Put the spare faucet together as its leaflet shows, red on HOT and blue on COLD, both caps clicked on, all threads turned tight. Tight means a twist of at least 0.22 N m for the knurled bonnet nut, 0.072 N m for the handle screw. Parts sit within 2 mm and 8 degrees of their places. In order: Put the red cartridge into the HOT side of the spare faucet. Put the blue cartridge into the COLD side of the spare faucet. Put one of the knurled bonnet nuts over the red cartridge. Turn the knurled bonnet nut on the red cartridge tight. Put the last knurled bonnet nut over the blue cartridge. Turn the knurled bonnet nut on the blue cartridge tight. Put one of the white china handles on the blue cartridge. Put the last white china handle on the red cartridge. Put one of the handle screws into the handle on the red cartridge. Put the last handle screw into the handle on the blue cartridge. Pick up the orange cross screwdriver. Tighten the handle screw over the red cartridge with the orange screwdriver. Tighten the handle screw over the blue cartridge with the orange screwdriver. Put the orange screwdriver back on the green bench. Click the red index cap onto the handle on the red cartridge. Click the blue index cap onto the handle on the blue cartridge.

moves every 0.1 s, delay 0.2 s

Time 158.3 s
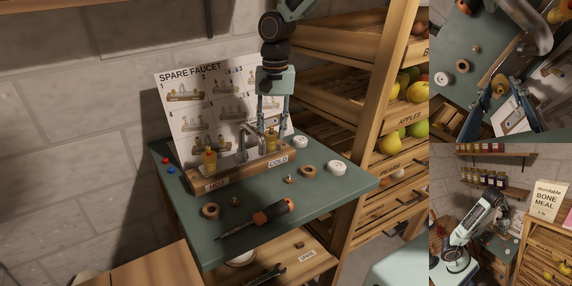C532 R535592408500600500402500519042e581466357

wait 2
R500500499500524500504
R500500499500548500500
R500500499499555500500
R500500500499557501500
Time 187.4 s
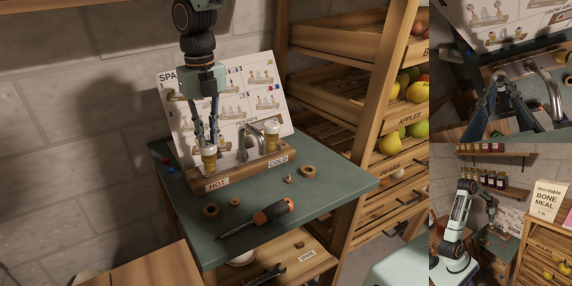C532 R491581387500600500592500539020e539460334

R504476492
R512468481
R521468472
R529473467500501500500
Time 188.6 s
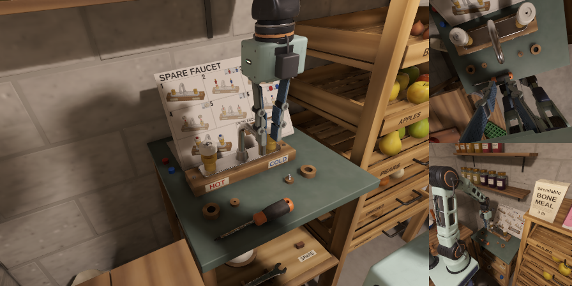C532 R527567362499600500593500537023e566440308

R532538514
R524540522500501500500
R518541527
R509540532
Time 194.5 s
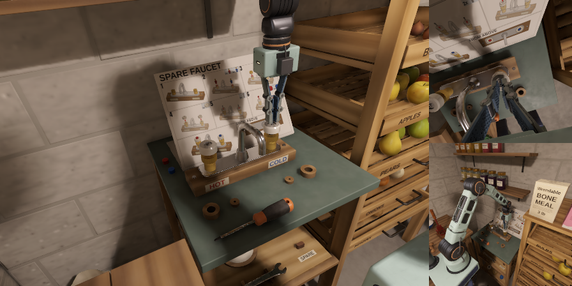C532 R536579408500600500594500534008e557456341

hold
hold
hold
hold
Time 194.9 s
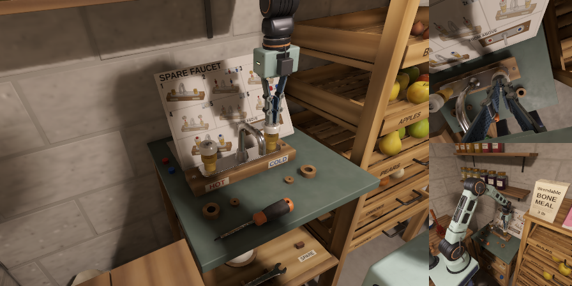C532 R536579408500600500594500534008e557456341

hold
R500501500
R500502500
R499502500
hold
R500500499
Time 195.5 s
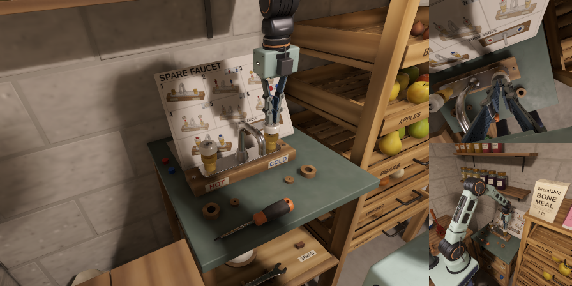C532 R536580408500600500594500534008e557456341

hold
R501500499
hold
R502500500
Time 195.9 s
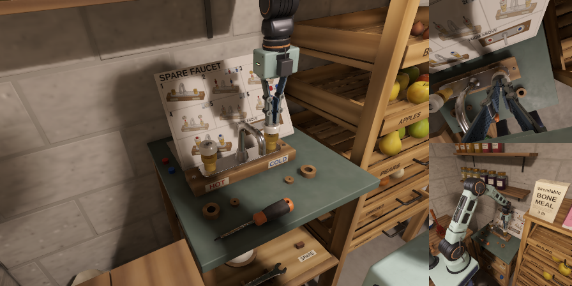C532 R536580408500600500594500534008e557456341

hold
hold
R501500501
hold
R500500501
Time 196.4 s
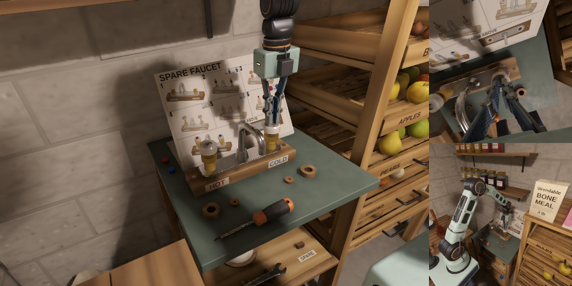C532 R536580408499600500594501534008e557456341

R500500500
hold
R501500499
hold
hold
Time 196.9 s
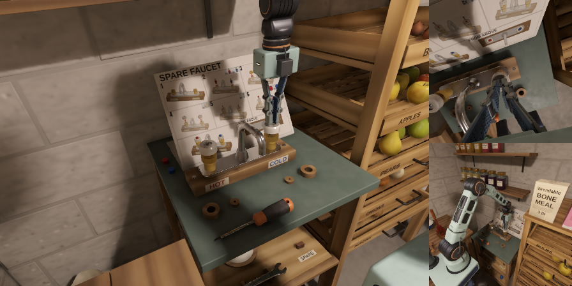C532 R536580408500600500594500534008e557456341

R501501500
R501502500
R501504500
R500505500
R500498500
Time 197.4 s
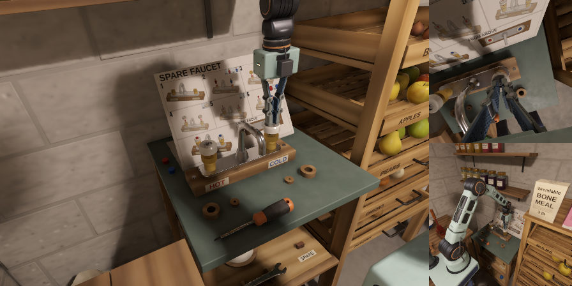C532 R536580408499600500594500534008e557456341

hold
hold
hold
hold
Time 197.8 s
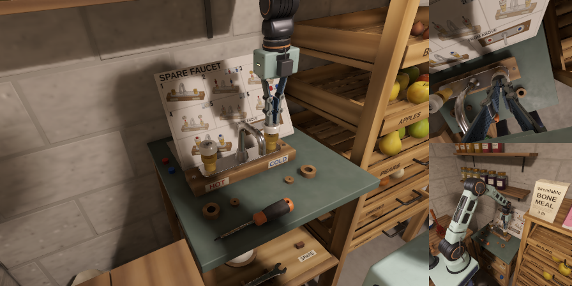C532 R536580408500600500594500534008e557456341

R500500500
R500501500
R500503500
R500505500
R500505500
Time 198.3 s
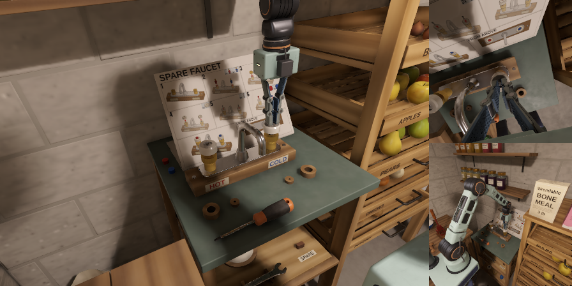C532 R536580408500600500594500534008e557456341

R500500500
hold
R500500500
hold
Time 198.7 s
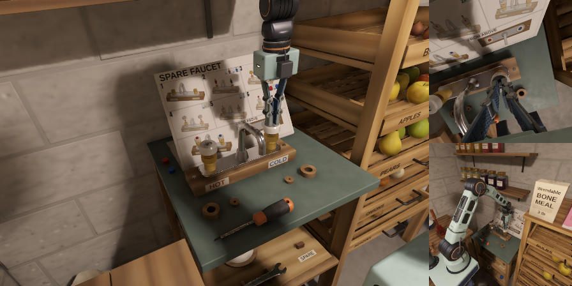C532 R536581408500600500594500534008e557457342

hold
hold
R500500500500500500512
hold
hold
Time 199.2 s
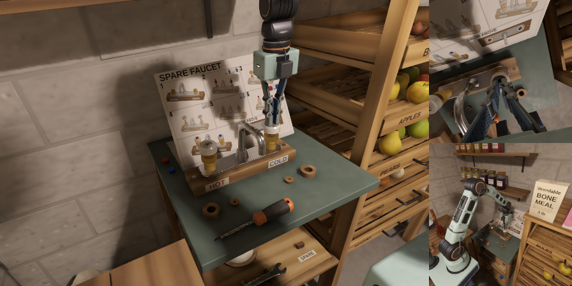C532 R536581408500600500594500534008e557456342

hold
R501500499500500500534
R501492497499502501500
R501480494499505502500
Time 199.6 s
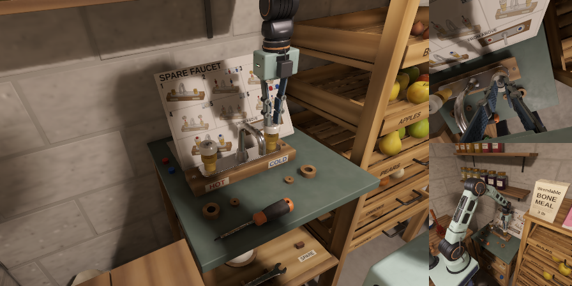C532 R536581408500600500594500534019e557456342

R501472483498512504500
R502470470496520507500
R503473461494525508500
R504477455492527509500
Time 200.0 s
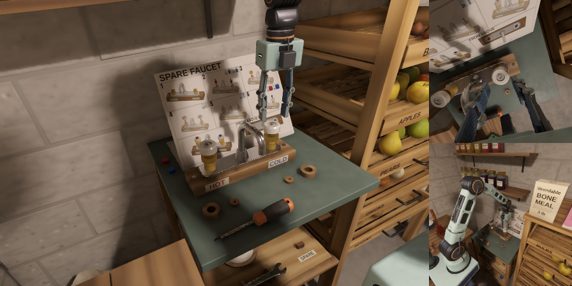C532 R536573404496600498597504525054e560452336

R504485452490528509500
R505492451489529509500
R505502451487530509500
R505513452485530508500
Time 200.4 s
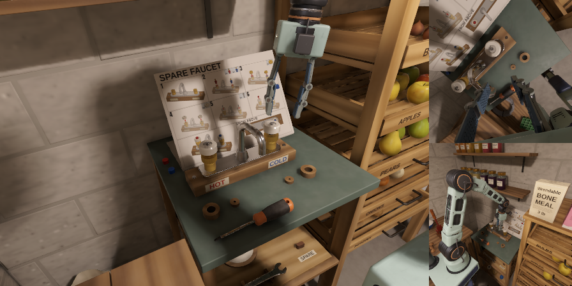C532 R538563385482598492597517484054e568443321

R504526460484529507500
R501536468484528507500
R495542478484525506500
R490546483483524505500
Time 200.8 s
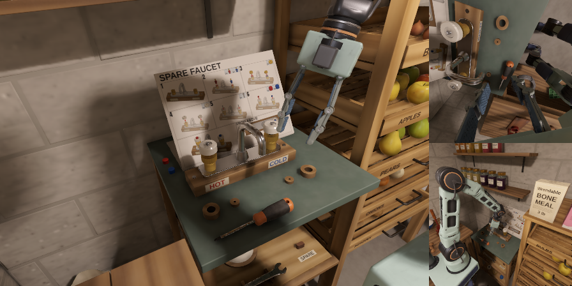C532 R540569365465592485577519439054e573441315

R485546487484521505500
R483543489487518504500
R484533491492511502500
R487523494497504500500
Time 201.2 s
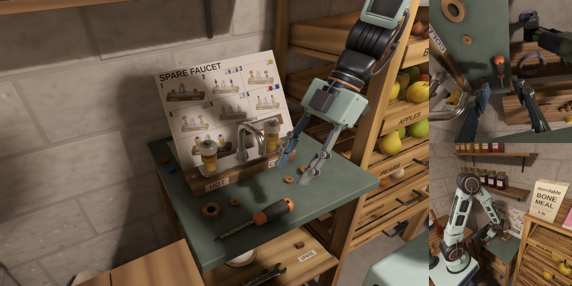C532 R536588357451584478549506413054e570449334

R492513497500501500500
hold
R500500500
hold
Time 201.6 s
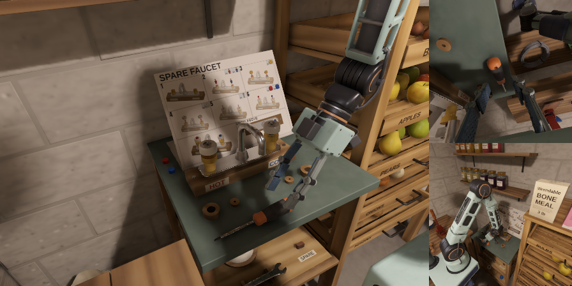C532 R531599354448582477540500408054e568457346

hold
R499508500
R498518500
R498521501
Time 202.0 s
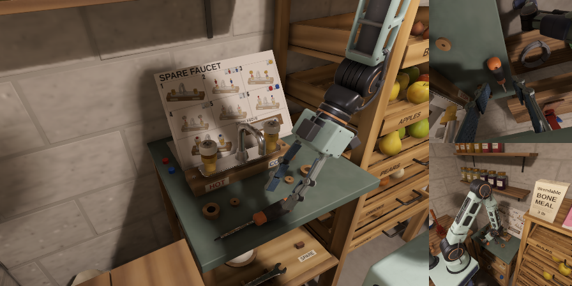C532 R531599354447582477540500408054e568457346

R499519501
R500515500
R500510500500500500500
R500506500
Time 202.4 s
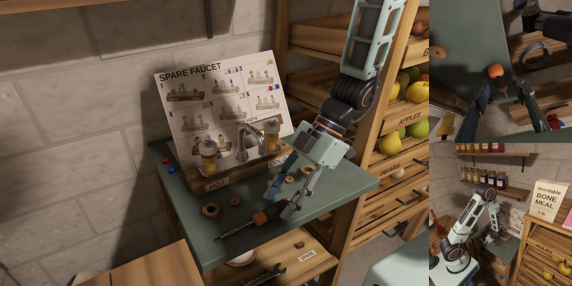C532 R530607354447582477540500408054e568463353

R500504500
hold
hold
R500500500500500500460
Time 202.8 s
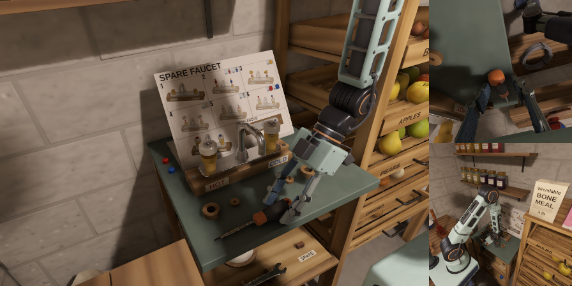C532 R530610354447582477540500408054e568466356

R500500500500500500460
R500500500500500500460
R500500500500500500460
R500500500500500500467
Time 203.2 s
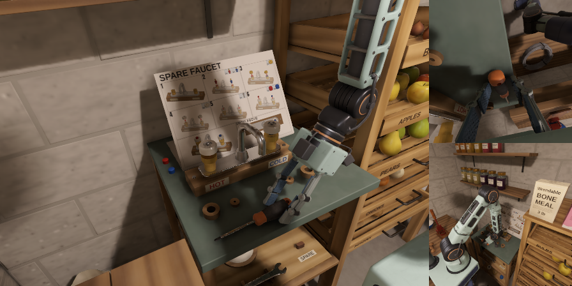C532 R530610354447582477540500408045e568466356

hold
hold
hold
R500489500
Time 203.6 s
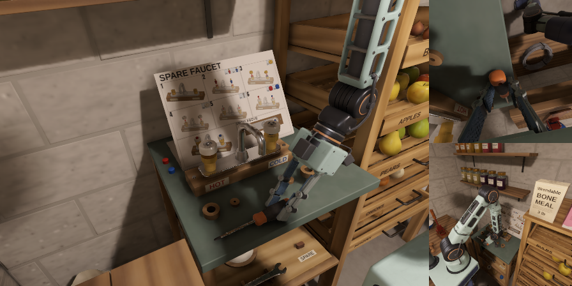C532 R530610354447582477540500408032e568466356

R499478500500501498500
R497470499500506490500
R494467499499512482500
R491470499500515480500
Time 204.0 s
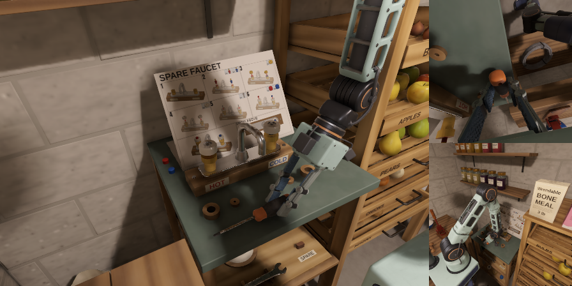C532 R530605354448583478539500408032e567461351

R490476500502515482500
R491479500502514483500
R491479500502514483500
R491478500503515484500
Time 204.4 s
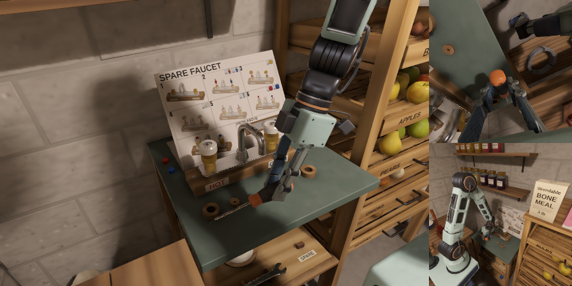C532 R527593353469594487519493402032e558447326

R491476499504516484500
R492482500504513487500
R493493500503507492500
R496501500501503496500
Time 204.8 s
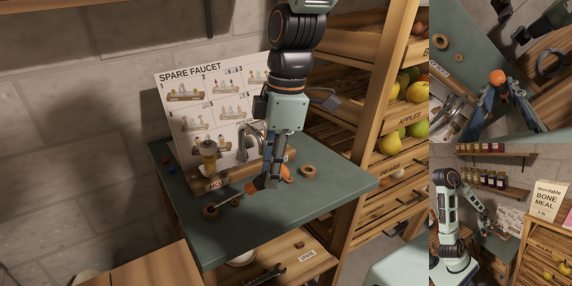C532 R523583353492600496496496400032e553443309

R499501500
hold
hold
R499501500
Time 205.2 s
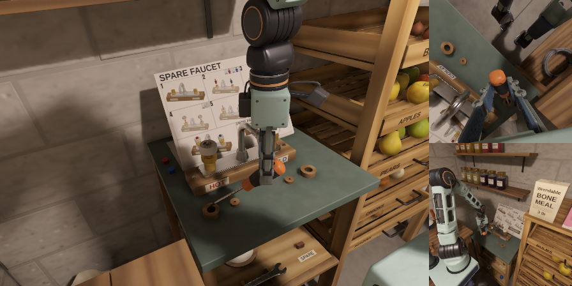C532 R521582354501600500489500401032e550444306

R497506500
R496511500
R493509500
R489504501501500501500
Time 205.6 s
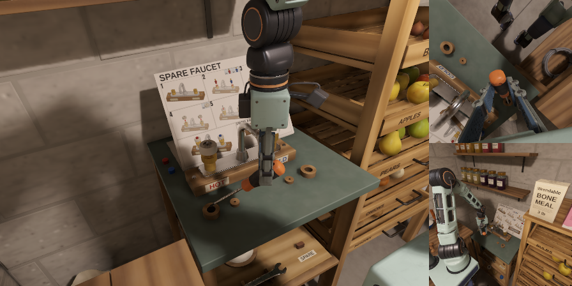C532 R521583354500600500489500401032e549444306

R483492502
R476480504500500501500
R471477504
R471480504
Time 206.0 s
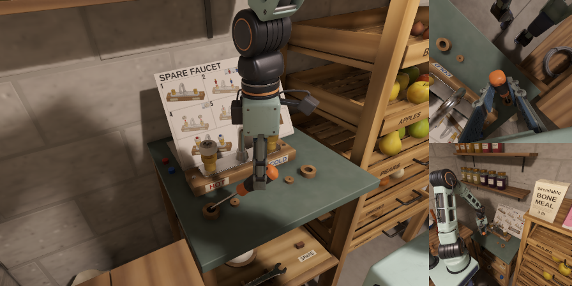C532 R517584354501600500488501401032e545446307

R469483505
R467487505
R470491504
R475495503
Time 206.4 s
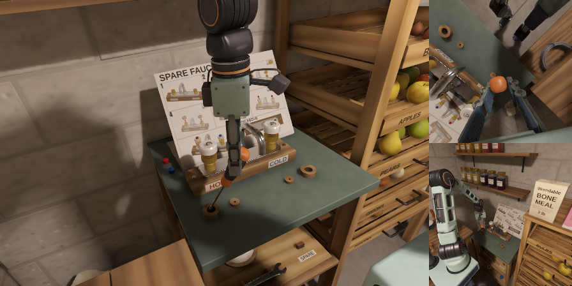C532 R504575356501600500489500401032e544446305

R478497503
R481498503
R488500502
R496500501
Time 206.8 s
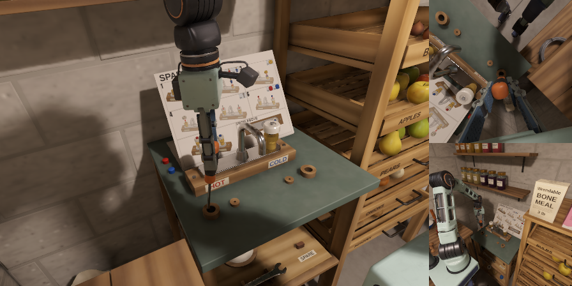C532 R493572357501600500489500401031e538449305

R500500500500500502500
hold
hold
R500488500500498501500
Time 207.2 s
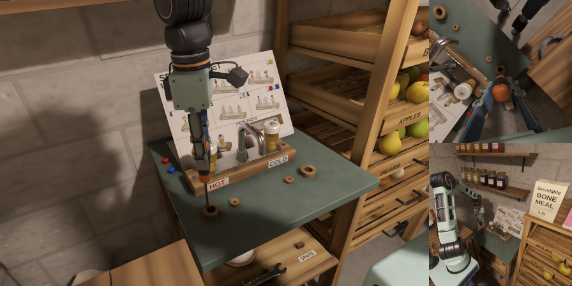C532 R490572358500600500489500401031e537450305

R500477501501494501500
R500477502501479500500
R500482504500462499500
R500486507500455499500
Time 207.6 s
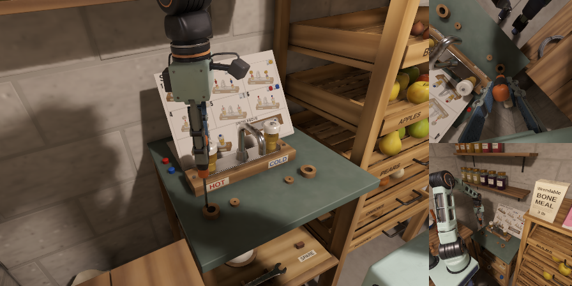C532 R490568358499600500493500400031e540448304

R501486508500453500500
R501487508501453500500
R501488509501452499500
R500490508500454499500
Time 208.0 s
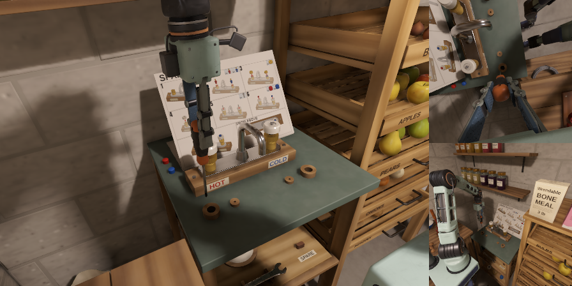C532 R490560360499600500553500415031e545446307

R500490508500453499500
R500490508500452500500
R500489508500452500500
R500490508501453500500
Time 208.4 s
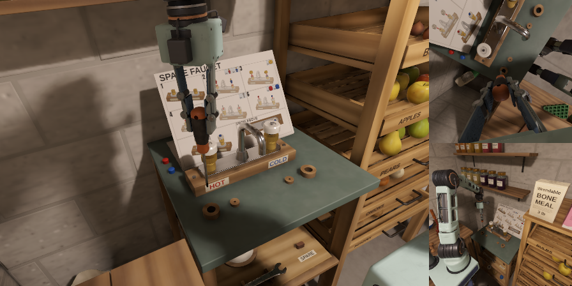C532 R490556364500600500596500472031e547446310

R501490508501452499500
R501490507500452499500
R500490508500453499500
R500491507500453499500
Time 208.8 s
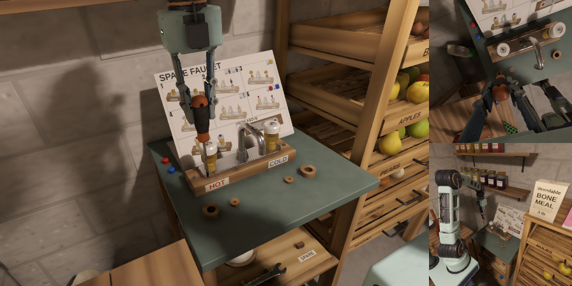C532 R490551367500600501590500543031e550446313

R500490507500452499500e502501504
R501490507500452500500e502500503
R500490508500453500500
R500490508500453499500
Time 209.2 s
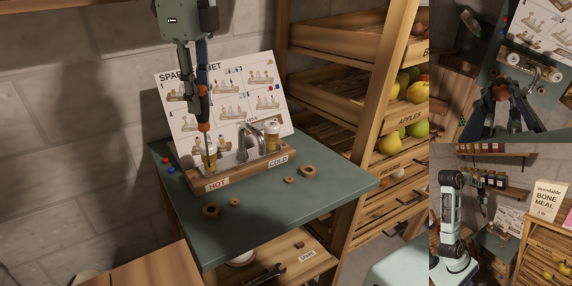C532 R490547371501600500540499592031e551446316

R500490508500453499500
R501489508500452499500
R501488509500452500500
R501488509500452500500
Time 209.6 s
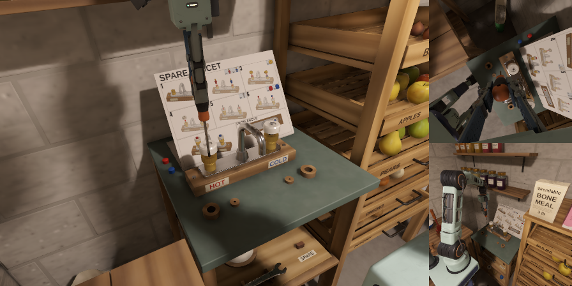C532 R490543374501600500469500595031e552446318

R500489510500454500500
R500489511500455499500
R500491511500459499500
R500497510500472500500
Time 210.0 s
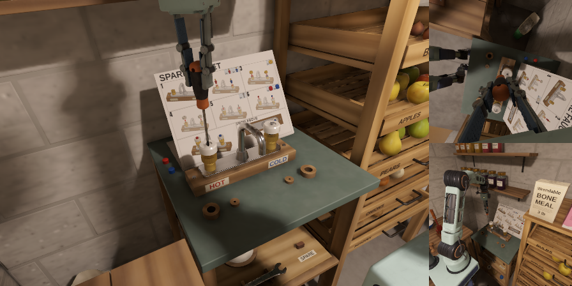C532 R490537378501600500414500551031e554447322

R500504508500487500500
R500504504500496500500
R500501501
hold
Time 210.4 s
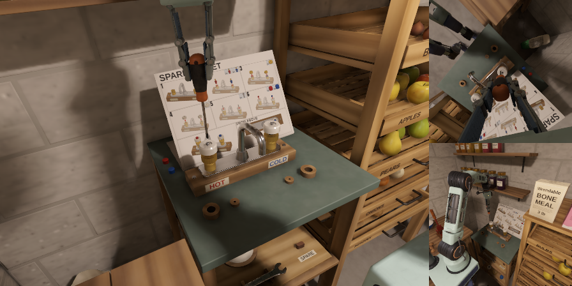C532 R490536383501600500401501511031e554448326

hold
R500502506500499500500
R501505511500499501500
R501508510
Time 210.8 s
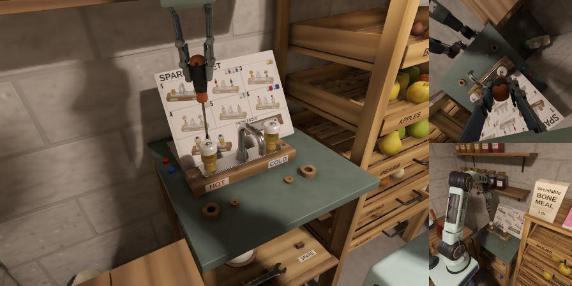C532 R490536383501600500400501510031e554448326

R501509506
R500506503
hold
R500499500
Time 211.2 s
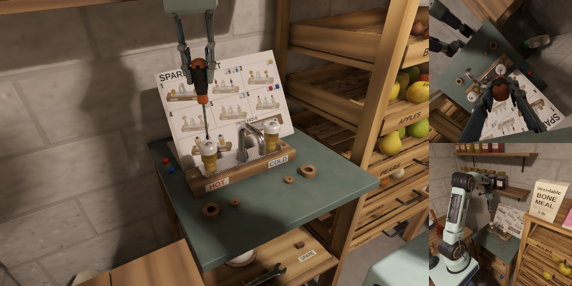C532 R490539387500600500400500509031e553450328

hold
hold
hold
R500501500
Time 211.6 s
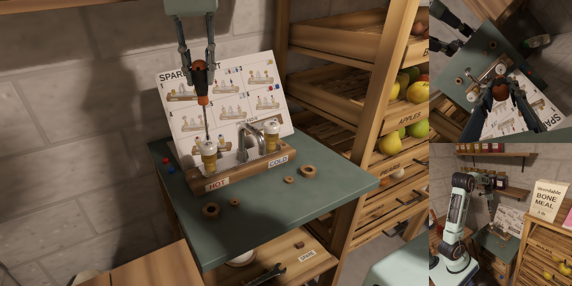C532 R490540387500600500400500509031e553450328

R500503499
R500505499
R500505499
R500505500
R500505500
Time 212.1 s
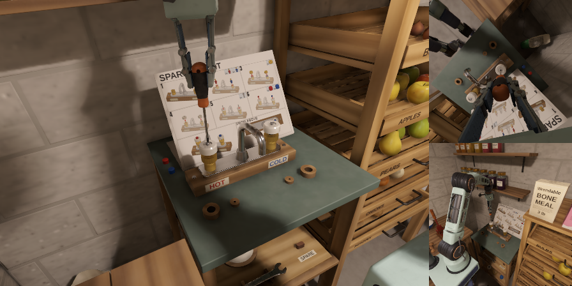C532 R490541387500600500400500509031e553450329

R500500500
hold
hold
hold
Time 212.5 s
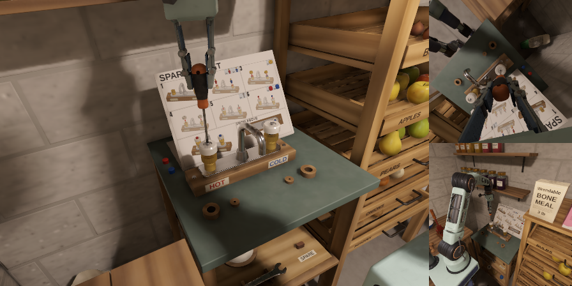C532 R490542386500600500400500509031e553450329

hold
hold
R500502501499524500500
R500503502498548500500
R499504502499556500500
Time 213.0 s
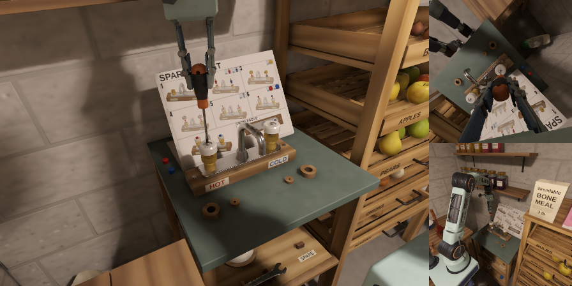C532 R490542386500600500400500509031e553450329

R499504501499557499500
R499504501499557499500
R500504501499557499500
R500504501499557499500
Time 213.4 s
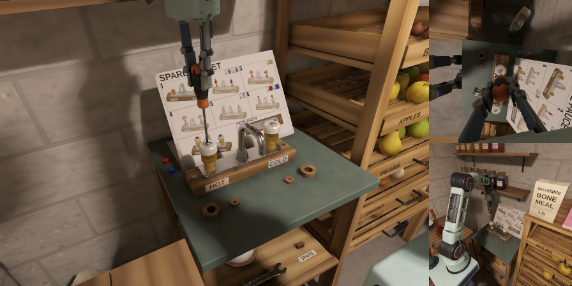C532 R490542387499600500436500577031e550450327

R500504501499557499500
R501504500499558499500
R501504500499558500500
R501504500499558500500
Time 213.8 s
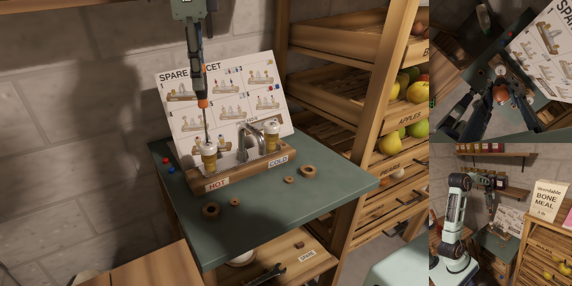C532 R489542388499600500516500599031e547451325

R501504500498557500500
R501504500498558500500e488503494
R501504499498558500500
R500504498499557499500
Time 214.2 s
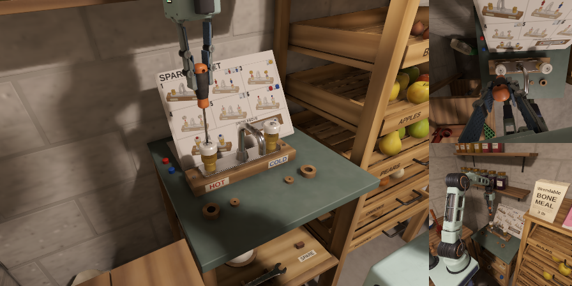C532 R490542389499600501586500551031e545451322

R500505498499557500500
R501504499499556500500
R501504499498558501500
R500504498499557500500
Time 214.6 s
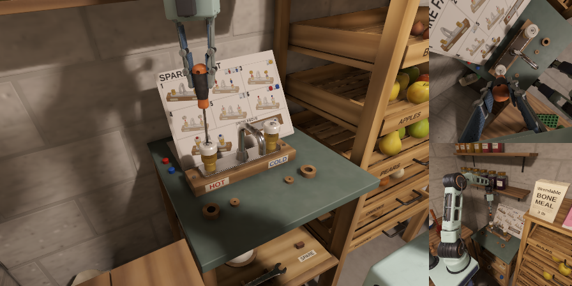C532 R491542388500600501594500467031e541451319

R499504498499557500500
R499504498499557500500
R499503498499553500500
R499500499500533500500
